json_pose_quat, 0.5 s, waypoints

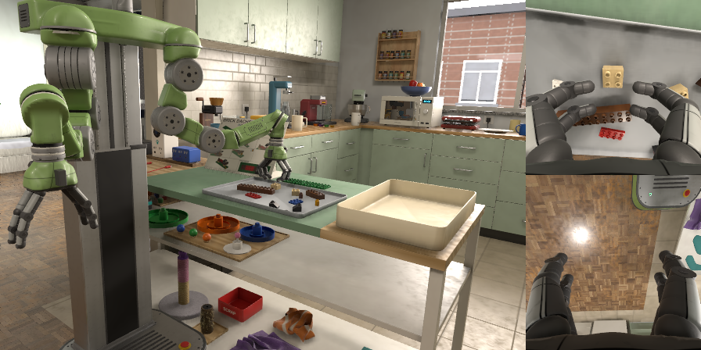R 353 -394 114, 0 0 -100, 0 100 0, 126, tips 18 -74 147, 18 74 147, -18 74 147, -18 -74 147. L 232 551 42, 0 -5 -100, 100 7 0, 47, tips 18 32 131, 18 -32 130, -18 -32 130, -18 32 130. Base. Camera 1162 -743 407, -59 78 -21, 79 61 3
{"right": {"position": [0.353, -0.394, 0.114], "rotation": [0.001, 0.000, -1.000, 0.000], "gripper": 0.126, "thumb": [0.018, -0.074, 0.147], "index": [0.018, 0.074, 0.147], "middle": [-0.018, 0.074, 0.147], "ring": [-0.018, -0.074, 0.147]}, "left": {"position": [0.232, 0.551, 0.042], "rotation": [0.018, 0.683, 0.730, -0.016], "gripper": 0.047, "thumb": [0.018, 0.032, 0.131], "index": [0.018, -0.032, 0.130], "middle": [-0.018, -0.032, 0.130], "ring": [-0.018, 0.032, 0.130]}, "base": [0.000, 0.000, 0.000]}

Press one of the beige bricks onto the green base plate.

{"right": {"rotation": [0.000, 0.000, -1.000, 0.000]}, "left": {"position": [0.230, 0.550, 0.019]}}
